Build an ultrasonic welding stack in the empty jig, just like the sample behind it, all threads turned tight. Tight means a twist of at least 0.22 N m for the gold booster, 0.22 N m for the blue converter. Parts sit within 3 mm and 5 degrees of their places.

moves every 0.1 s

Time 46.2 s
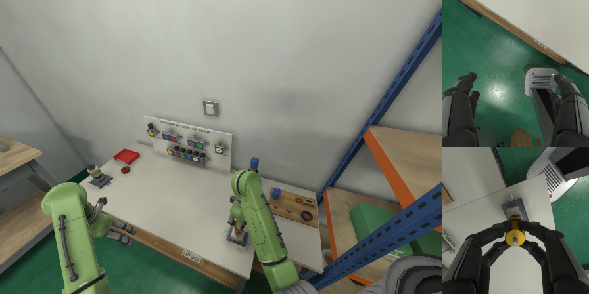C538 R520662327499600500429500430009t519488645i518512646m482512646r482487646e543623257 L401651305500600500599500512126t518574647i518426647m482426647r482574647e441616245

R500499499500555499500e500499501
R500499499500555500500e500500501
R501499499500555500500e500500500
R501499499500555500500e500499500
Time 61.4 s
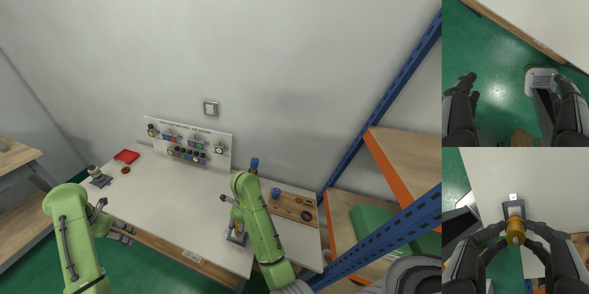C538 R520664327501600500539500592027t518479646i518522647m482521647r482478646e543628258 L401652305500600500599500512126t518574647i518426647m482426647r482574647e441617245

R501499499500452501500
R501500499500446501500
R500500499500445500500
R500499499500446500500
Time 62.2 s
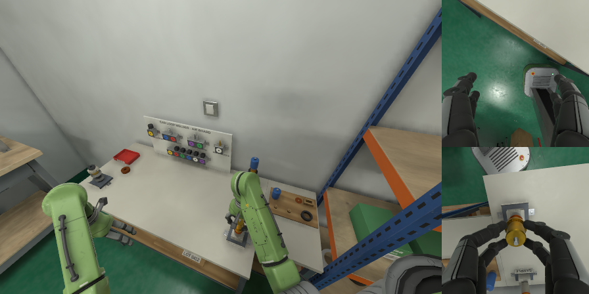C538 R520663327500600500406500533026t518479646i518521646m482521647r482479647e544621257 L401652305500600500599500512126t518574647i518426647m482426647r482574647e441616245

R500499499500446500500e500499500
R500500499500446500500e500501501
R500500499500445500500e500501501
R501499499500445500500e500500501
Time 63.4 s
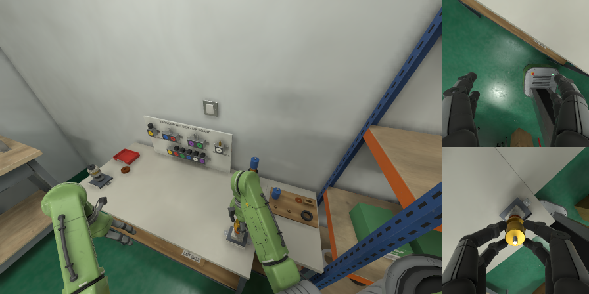C538 R519663327500600499554500416026t518479646i518521646m482521647r482479647e544620257 L401651305500600500599500512126t518574647i518426647m482426647r482574647e441616245

R501500499500445500500e500500500
R501500499500445500500e500500500
R500499499500446500500t500504500i500495500m500495500r500505500e500500500
R500499499500446500500e500502500
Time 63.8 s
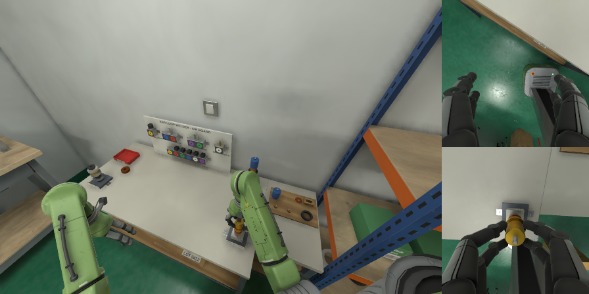C538 R519663327500600499598499483023t518481646i518519646m482519647r482480647e543620257 L401651305500600500599500512126t518574647i518426647m482426647r482574647e441616245

R501499499501456500500t500504500m500494500r500505500
R501499499500478500500t500504500i500495500m500494500r500505500
R500499499500494500500t500504500i500495500m500494500r500505500
R500500499t500499500i500495500m500494500r500505500
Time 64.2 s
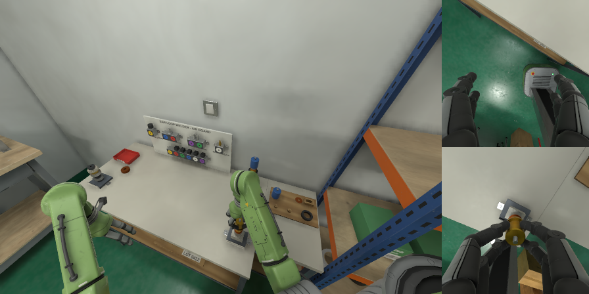C538 R519662327501600500599499513015t518484647i518515647m482514647r482485647e543620257 L401651305500600500599500512126t518574647i518426647m482426647r482574647e441616245

Rt500502499i500496498m500495498r500504498
R501500499500510500500t500510496i500485494m500484493r500515494
R501500499500531500500t500518492i500477488m500476487r500524487
R500500499500547501500t500518492i500477489m500476487r500524488
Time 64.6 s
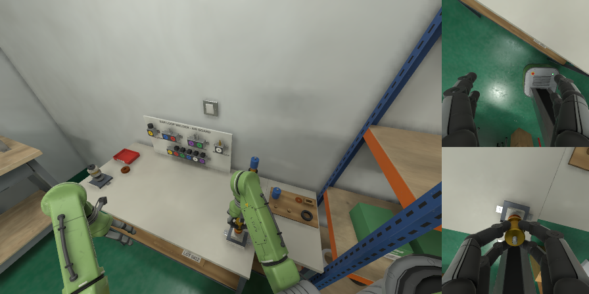C538 R520663327500600500598499482010t519486646i518512646m482511646r482488646e543621257 L401651305500600500599500512126t518574647i518426647m482426647r482574647e441616245

R500499500500553501500t500517492i500477488m500476487r500524487
R501499499500553500500t500518492i500474487m500474486r500525487e499503502
R501499499500553499500e500498500
R500499499500553500500e500498500
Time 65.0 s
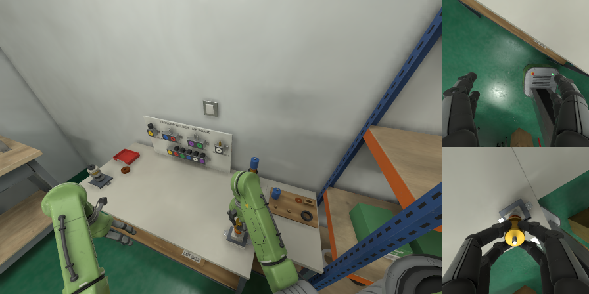C538 R520663327500600500555499417009t519487645i518512646m482510646r482488645e543624257 L401652305500600500599500512126t518574647i518426647m482426647r482574647e441616245

R500499499500553500500i500475486m500475486e500499500
R501499499500553500500e500500500
R501499499500553500500e500500501
R501499499500553500500e500500500
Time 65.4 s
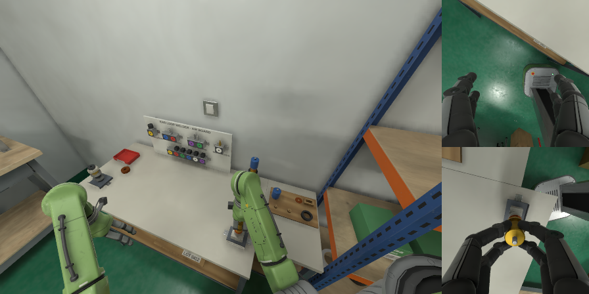C538 R520663327500600500479500402009t519487645i518512646m482510646r482488645e543624257 L401651305500600500599500512126t518574647i518426647m482426647r482574647e441616245

R501499499500553500500e500499500
R500499499500553500500e500500500
R500499499500553500500e500499500
R501499499500553500500e500499500
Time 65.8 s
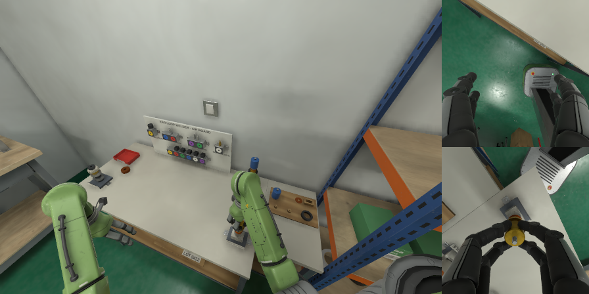C538 R519663327500600500415500448009t519487645i518512646m482510646r482488645e543624257 L401651305500600500599500512126t518574647i518426647m482426647r482574647e441616245

R501499499500552500500
R501499499500552500500e500502501
R500499499500553500500e500499500
R500499499500553500500e500498500
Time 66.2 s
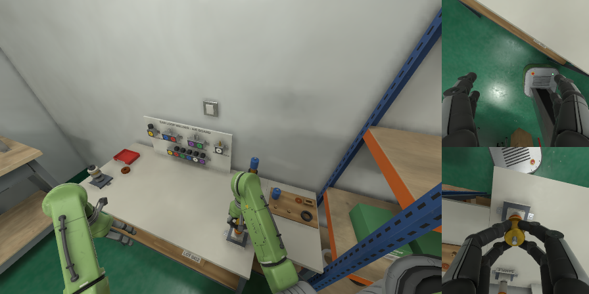C538 R519664327500600500403500524009t520487645i518512645m482510646r482488645e543625257 L401652305500600500599500512126t518574647i518426647m482426647r482574647e441617245

R501499499500553500500e500499500
R501499499500553500500e500500500
R501499499500553500500e500500500
R500499498500553500500e500499500
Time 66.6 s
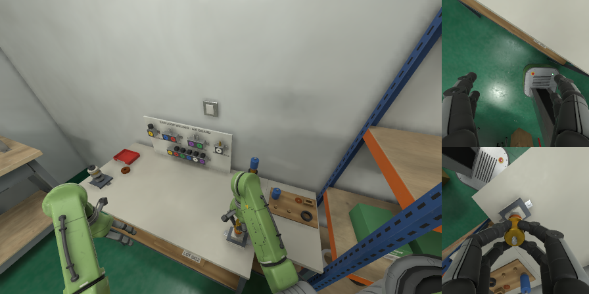C538 R520664327500600500450500586008t520488645i518511645m482510646r482489645e543625257 L401652305500600500599500512126t518574647i518426647m482426647r482574647e441617245

R500499498500554500500e500499500
R500499498500544500500
R500499498500523500500
hold
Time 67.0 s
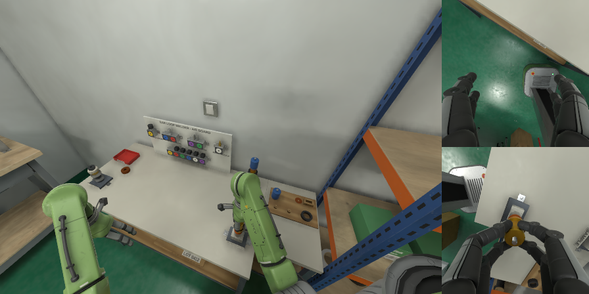C538 R520664327500600500496500600007t520489645i518511645m482510646r482489645e543625257 L401652305500600500599500512126t518574647i518426647m482426647r482574647e441617245

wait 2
Rt499511495i500481491m500481490r500519491
Rt499501499i500495498m500496497r500505498
Rt499493501i500507501m500508501r500493501
Rt499491501i500509501m500510501r500491501
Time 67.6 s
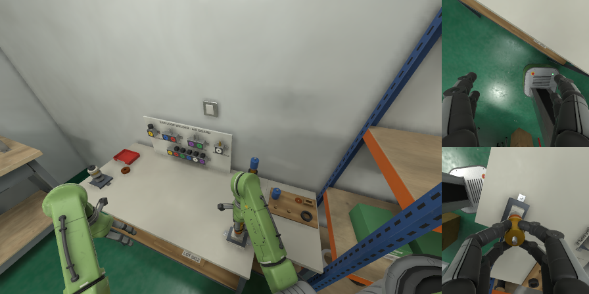C538 R520664327500600500496500600010t520487645i518513645m482512646r482488646e543625257 L401652305500600500599500512126t518574647i518426647m482426647r482574647e441617245

Rt498491501i500510501m500510501r500490501
Ri500507501m500506501r500491501
Rt499499500i500502500m500502500r500497500
Rt500501500i500499500r500501500
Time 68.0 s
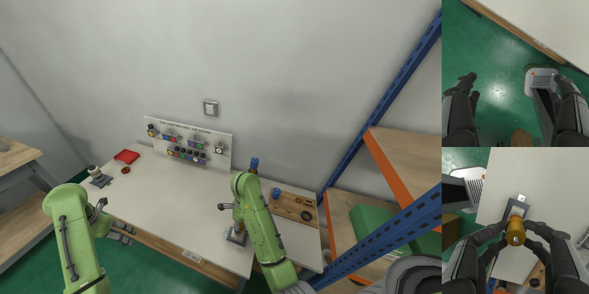C538 R520664327500600500497500600028t518478646i518522647m482521647r482478647e543625257 L401652305500600500599500512126t518574647i518426647m482426647r482574647e441617245

Rt500502500m500499500
hold
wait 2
R500493499t500497500i500502500m500503500r500497500
R502484499t500492500i500508500m500508500r500492500
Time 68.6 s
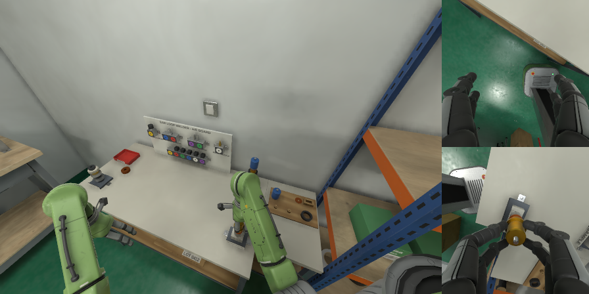C538 R519663327500600500497500600025t518480646i518520646m482520647r482480646e543625258 L401652305500600500599500512126t518574647i518426647m482426647r482574647e441617245

R510474501t500486500i500514500m500514500r500486500
R520469504500499500500t500488500i500513500m500513500r500487500
R534480508
R546495512500498500500r500496500e507497507 L501499499
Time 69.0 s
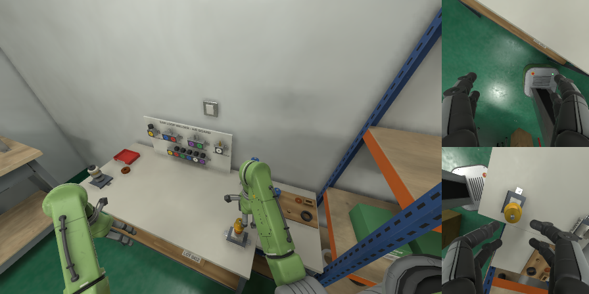C538 R528652329500600500496500600052t518466646i518534647m482534647r482466647e545617259 L401652305500600500599500512126t518574647i518426647m482426647r482574647e441617245

R551505513500498500500e508506508
R552510513500498500500e509509510 Le500499500
R551514513500498499500e509507511
R550515512500498499500e510506511 Le500499500
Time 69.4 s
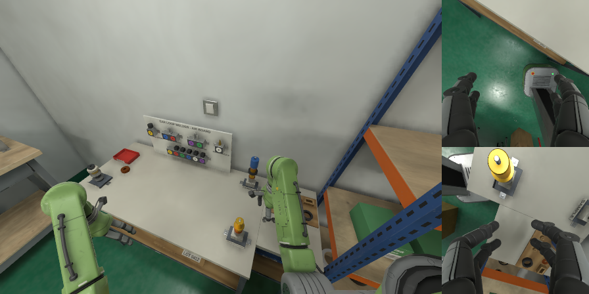C538 R550655335499600500493500600054t518465646i518535646m482535647r482465647e548618262 L401651305500600500599500512126t518574647i518426647m482426647r482574647e441615245

R549517512e511507513
R549519512501498499500
R549519512
R548520513501498499500
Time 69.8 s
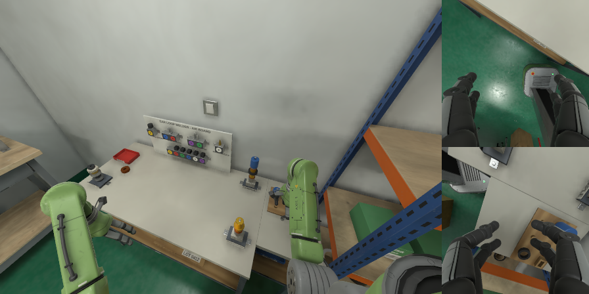C538 R572663341499600500491500600054t518465646i518535646m482535647r482465647e554621269 L401650305500600500599500512126t518574647i518426647m482426647r482574647e441615245

R548521513
R548521512501498499500
R547521512501498499500
R546521512501498499500
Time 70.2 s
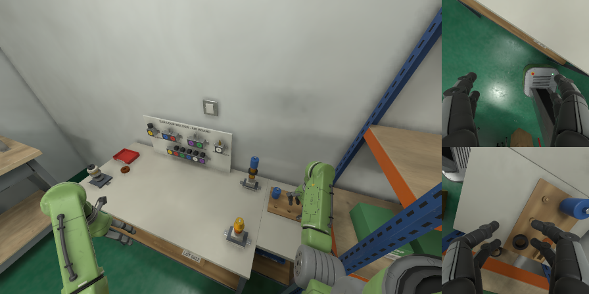C538 R593672346499600500488500599054t518465646i518535646m482535647r482465647e562624277 L401650305500600500599500512126t518574647i518426647m482426647r482574647e441615245

R544521512501498499500
R539519511501498499500
R528514507
R517508504
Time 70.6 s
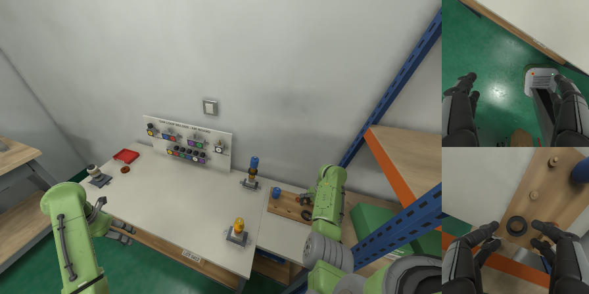C538 R609681351499600499485500599054t518465646i518535646m482535647r482465647e571623284 L401650305500600500599500512126t518574647i518426647m482426647r482574647e441615245

R507503502
R501500500
hold
hold
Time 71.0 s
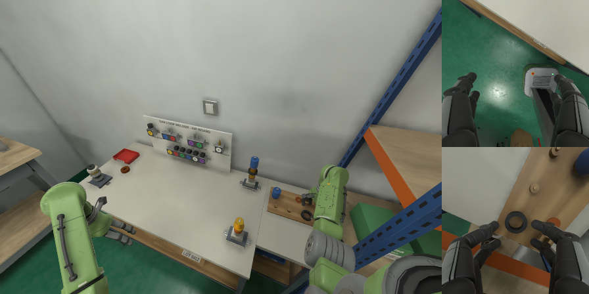C538 R612682351500600500485500599054t518465646i518535646m482535647r482465647e572623285 L401650305500600500599500512126t518574647i518426647m482426647r482574647e441615245

hold
hold
R499499500
R498499500
hold
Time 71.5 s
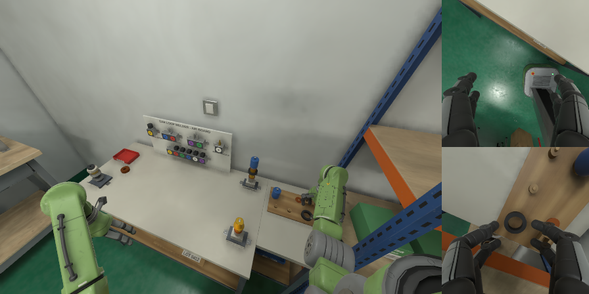C538 R611682352500600500485500599054t518465646i518535646m482535647r482465647e572623285 L401650305500600500599500512126t518574647i518426647m482426647r482574647e441615245

hold
hold
R500505499500499500500
R500512499
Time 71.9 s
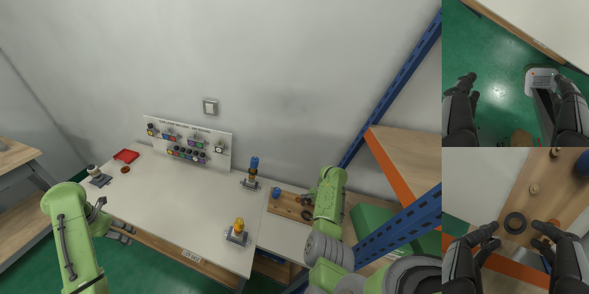C538 R611684352500600500484500599054t518465646i518535646m482535647r482465647e572624285 L401650305500600500599500512126t518574647i518426647m482426647r482574647e441615245

R500518499
R500521499
R499518499
R499513499t500502500i500497500m500497500r500503500
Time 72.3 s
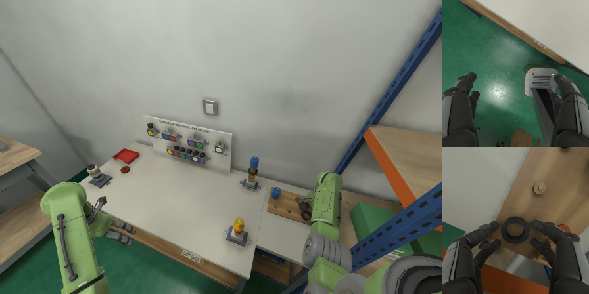C538 R611692352500600500484500599054t518465646i518535646m482535647r482465647e572626285 L401650305500600500599500512126t518574647i518426647m482426647r482574647e441615245

R500508499t500505500i500495500m500495500r500505500
R500504499m500495500
Rt500505500i500495500m500495500r500505500
Rt500505500i500495500m500495500r500505500
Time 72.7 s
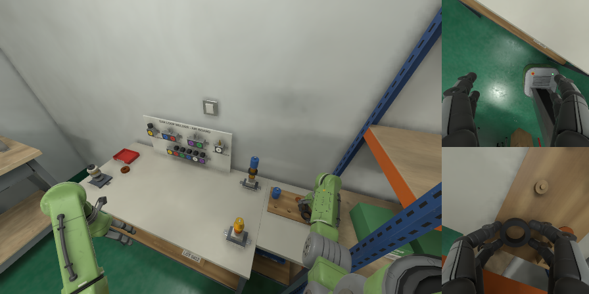C538 R611694352500600500484500599044t518471646i518530647m482530647r482470647e572627285 L401650305500600500599500512126t518574647i518426647m482426647r482574647e441615245

Rt500505500i500495500m500494500r500505500
Rt501500500i500495500m500494500r500505500
Rt500501499i500498499m500497499r500502499
Rt500505499i500493498m500493498r500507498
R499498498t500509498i500491497m500491497r500510497
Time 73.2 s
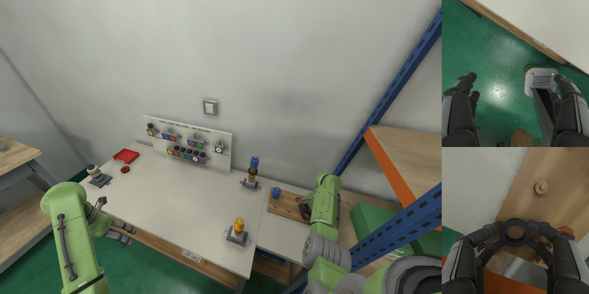C538 R611694352500600500484500599040t518471646i518528646m482527647r482472647e572627285 L401650305500600500599500512126t518574647i518426647m482426647r482574647e441615245

R496493498m500490497r500511497
R491487497t500507498m500491498r500509498
R480479493
R468473490
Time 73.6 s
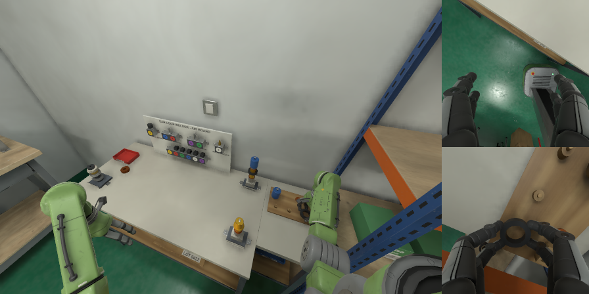C538 R606689350500600500484500599038t519473646i518527646m482527646r482474646e569627282 L401650305500600500599500512126t518574647i518426647m482426647r482574647e441615245

R460471489i500490498m500490498r500510498
R457472488t500508498i500488497m500488497r500511497e480496484
R455473487t500509498i500487497m500487496r500513497
R455473487
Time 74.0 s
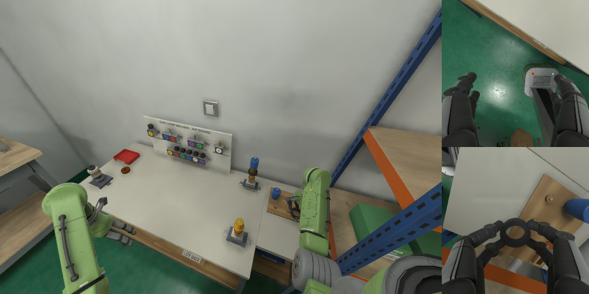C538 R589678346501600501484499599038t519473646i518527646m482526646r482474646e560628275 L401652305500600500599500512126t518574647i518426647m482426647r482574647e441616245

R455475487
R454475488
R454476487
R454477487
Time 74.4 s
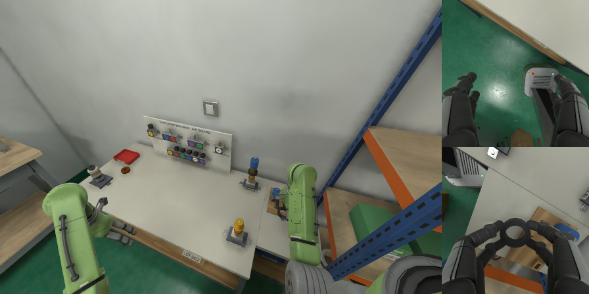C538 R569667340501600501484499599037t519473646i518526646m482526646r482474646e553626267 L401652305500600500599500512126t518574647i518426647m482426647r482574647e441616245

R453478487
R453478487
R452479486
R452480486
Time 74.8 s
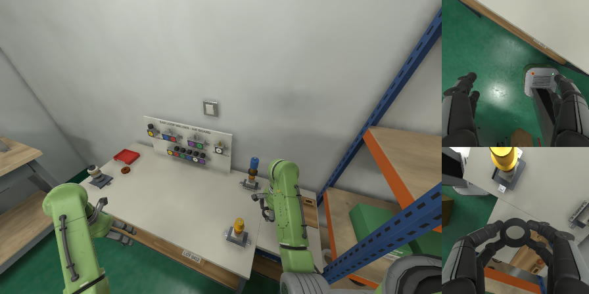C538 R548657335501600501484499599037t519473646i518526646m482526646r482474646e548621262 L401652305500600500599500512126t518574647i518426647m482426647r482574647e441616245

R452482486
R452485486
R453490487
R458496488
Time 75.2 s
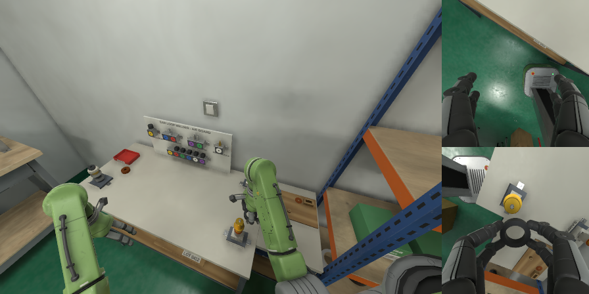C538 R528651329501600501484500599037t519473646i518526646m482526646r482474646e544617259 L401652305500600500599500512126t518574647i518426647m482426647r482574647e441616245

R472502491
R486507495
R495506498t499508498i501490498m501490498r501511497
Rt499506499i501492499m501492499r501508498
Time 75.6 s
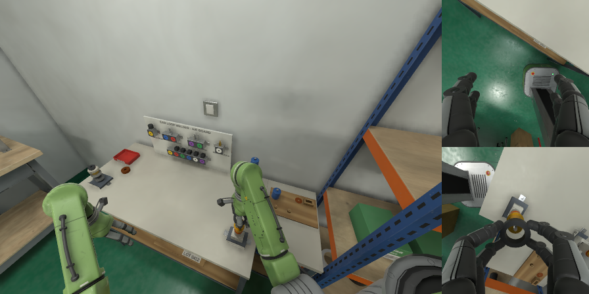C538 R519653327501600500484500599038t519473646i518527646m482526646r482474646e543618259 L401652305500600500599500512126t518574647i518426647m482426647r482574647e441616245

R501499499500500501500i501492498m501492498r501508498
Ri501491498m501491498r501508498
R501500499i501491498m501491498r501508498
R501505499
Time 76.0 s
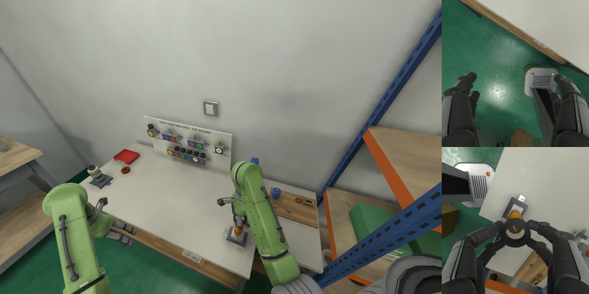C538 R519653327500600500484500599038t518473647i518527646m482527647r482474646e543618259 L401652305500600500599500512126t518574647i518426647m482426647r482574647e441616245

R501509499500500501500i501491498m501491498r501508498
R501511499i501491498m501491498r501508498
R501511499i501491498m501491498r501508498
R501513499i501491498m501491498r501508498e501507498
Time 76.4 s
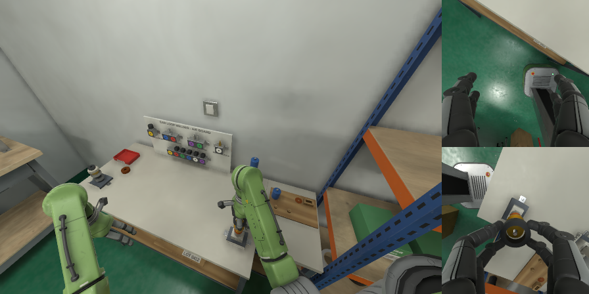C538 R519658327499600500484500599038t518473647i518527646m482527647r482474646e543623259 L401652305500600500599500512126t518574647i518426647m482426647r482574647e441616245

R501515499i501491498m501491498r501508498e501505497
R500515499i501491498m501491498r501508498e501505497
R500514499i501491498m501491498r501508498e501505497
R501511499i501491498m501491498r501508498
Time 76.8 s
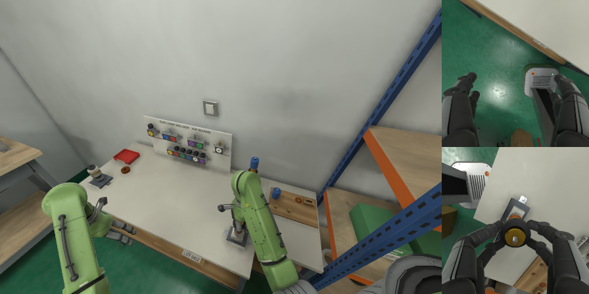C538 R519664327499600500485500599038t518473647i518527646m482527647r482474646e543624257 L401651305500600500599500512126t518574647i518426647m482426647r482574647e441616245

R501507499t500505499i501494499m501493499r501506499
Rt500502500i500498500m500498500r500502500
R500501499t500499500i500501500m500501500r500499500
Rt500499500i500501500m500501500r500499500
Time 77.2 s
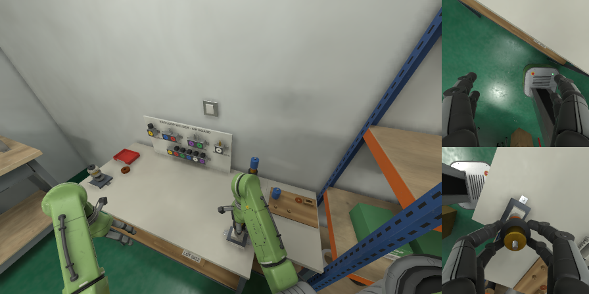C538 R519666327499600500485500599040t519472647i518528647m482528647r482473647e543625257 L401651305500600500599500512126t518574647i518426647m482426647r482574647e441616245

Rt500498500i500502500m500502500r500498500
Rt500497500i500502500m500502500r500498500
Rt500496500i500504500m500504500r500496500
hold
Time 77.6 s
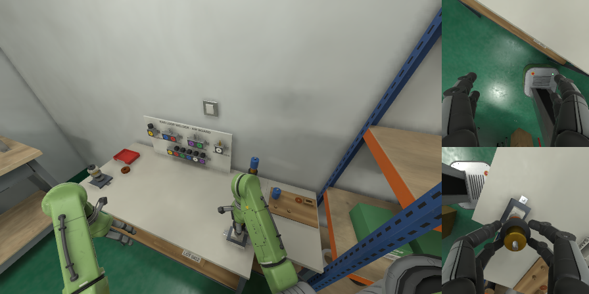C538 R519666327499600500484500599045t519469647i518530647m482530647r482471647e543626257 L401651305500600500599500512126t518574647i518426647m482426647r482574647e441616245

Rt500499500i500502500
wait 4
R501499499
R502499498
hold
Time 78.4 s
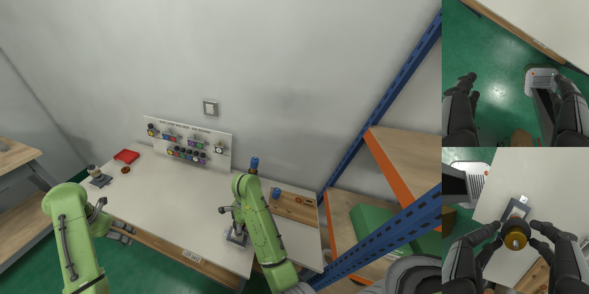C538 R520666327499600500484500599048t519468647i518532647m482532647r482468647e544625257 L401651305500600500599500512126t518574647i518426647m482426647r482574647e441616245

hold
hold
R500493499
R500483499500499500500
R501468499500493500500
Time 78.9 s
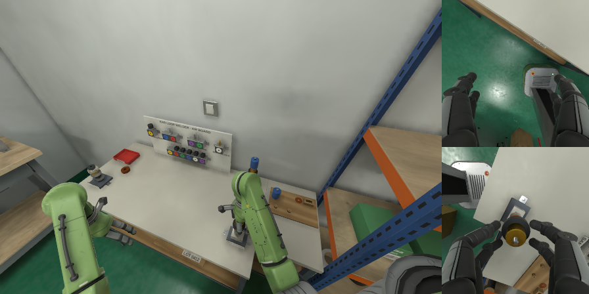C538 R520662327499600500484500599048t519468647i518532647m482532647r482468647e543623257 L401651305500600500599500512126t518574647i518426647m482426647r482574647e441616245

R503459502500485500500t500503500i500497500m500496500r500503500
R513472517500476500500t500506500i500491500m500491500r500505500e498479518
R524493533500469500500i500493500m500494500r500505500e499493528
R532507541500466500500t500506500i500495500m500494500r500505500e502499531
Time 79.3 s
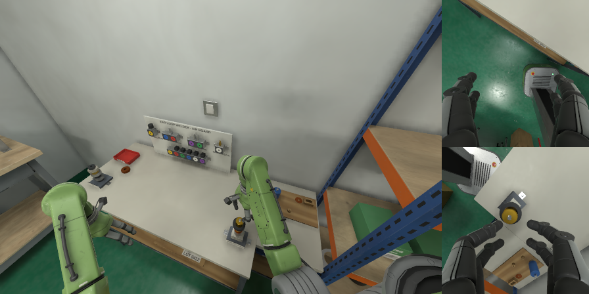C538 R525651335499600500452500588038t519473647i518526647m482526647r482472647e543615265 L401651306500600500599500512126t518574647i518426647m482426647r482574647e441616246

R536513541500465500500t500506500i500495500m500495500r500505500e505500530
R539516537501465500500r500505500
R541517534502464500500t500504499i500494499m500494499r500505499
R543518531502464500500t500501500i500499500m500499500r500502500
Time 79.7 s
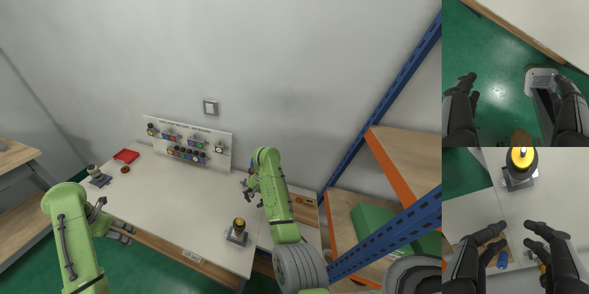C538 R541658351499600499414500551027t519479647i518522647m482521647r482477647e546614277 L401651305500600500599500512126t518574647i518426647m482426647r482574647e441615244

R544518529502465499500r500501500
R546518527502466499500
R547518525501466500500m500501500
R548518522501465500500
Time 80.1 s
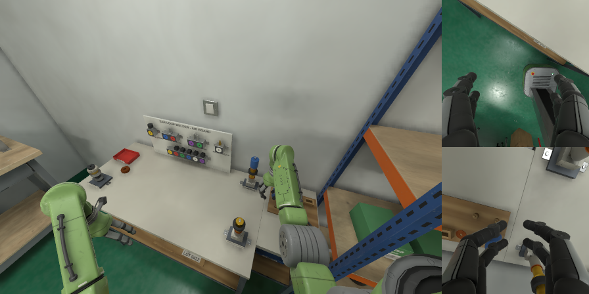C538 R561665363499600498400499501027t519479647i518521647m482521647r482478647e553612288 L401651305500600500599500512126t518574647i518426647m482426647r482574647e441615245

R549518519502465500500
R551518517502465499500
R552517514502465499500e524488520
R552517512502465500500e525492519 Le500499501
